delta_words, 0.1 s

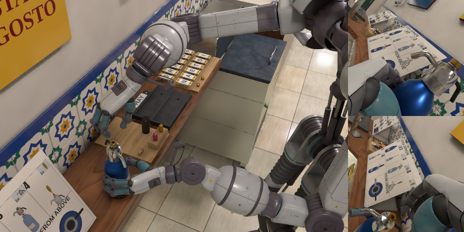R -156 736 760, -13 99 6, -82 -7 -56, 36, tips 21 29 153, 33 86 154, 9 86 154. L -164 911 735, -85 20 50, 51 1 86, 69, tips 22 -12 153, 29 -101 154, 6 -102 154. Base. Camera 1021, 2 67 74, 100 -3 0

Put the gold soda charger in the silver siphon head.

R right 14 up 1 away 39 tipaway 2 ccw 12 tipleft 4 close 4t500500501i500498500m500498500 L left 1 tipaway 0 close 15t502474498i500516498m500510498 B500500500
